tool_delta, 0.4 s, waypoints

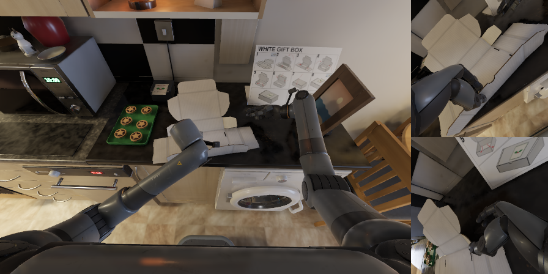R 219 512 539, -97 20 -14, 1 58 81, 51, tips 17 13 123, 27 81 125, 6 81 124, -13 40 67. L -32 538 340, 0 99 -15, -6 -15 -99, 0, tips 19 -38 123, 24 -53 124, 6 -49 123, -14 -43 56. Base. Head 1 52. Camera 589, 0 79 61, 100 0 0

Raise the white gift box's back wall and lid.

R500500500500500500499t500500500i500500500m500500500r500500499 L500500495500499501501t503471486i499515493m500509494r500500500 B500500500
